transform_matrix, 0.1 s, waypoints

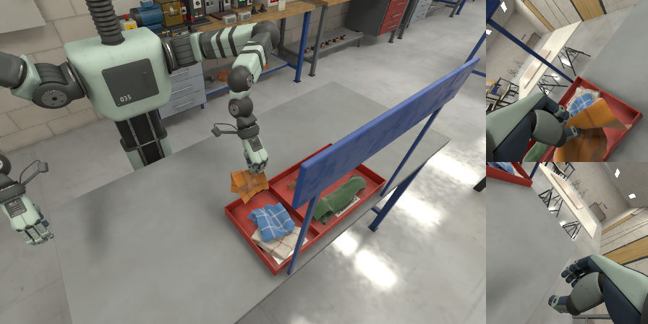R 348 -376 169, 0 0 -100, 100 4 0, 35, tips 13 16 105, 18 63 105, 3 63 105, -11 63 102. L 518 190 197, -8 0 -100, -100 3 7, 0, tips 11 -27 105, 18 -40 105, 4 -40 105, -11 -38 103. Base. Camera 927 -124 770, -57 39 -72, 57 82 -1
right matrix: -0.044 0.999 -0.001 0.348 0.999 0.043 -0.002 -0.376 -0.002 -0.001 -1.000 0.169; gripper: 0.035; thumb: 0.013 0.016 0.105; index: 0.018 0.063 0.105; middle: 0.003 0.063 0.105; ring: -0.011 0.063 0.102
left matrix: -0.032 -0.997 -0.075 0.518 -0.999 0.032 -0.002 0.190 0.004 0.075 -0.997 0.197; gripper: 0.000; thumb: 0.011 -0.027 0.105; index: 0.018 -0.040 0.105; middle: 0.004 -0.040 0.105; ring: -0.011 -0.038 0.103
base: 0.000 0.000 0.000

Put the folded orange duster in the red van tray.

right matrix: -0.044 0.999 -0.001 0.348 0.999 0.044 -0.002 -0.377 -0.001 -0.001 -1.000 0.169; thumb: 0.013 0.015 0.105; index: 0.017 0.063 0.105; middle: 0.003 0.063 0.106; ring: -0.010 0.064 0.102
left matrix: 0.029 -0.996 -0.083 0.524 -1.000 -0.028 -0.012 0.202 0.009 0.083 -0.997 0.197; thumb: 0.017 -0.058 0.091; index: 0.015 -0.024 0.096; middle: 0.004 -0.030 0.100
